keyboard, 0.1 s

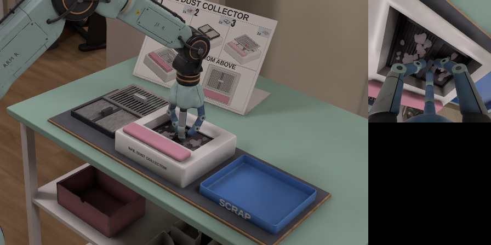R 60 831 1360, 1 100 1, 76 0 -65, 20, tips 0 -17 147, 16 9 148, -16 9 147. Base. Camera 1701, 4 51 86, 100 -7 0

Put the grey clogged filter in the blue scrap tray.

> x20 thumb 0 7 -5 index -9 -5 -7 middle 9 -5 -7
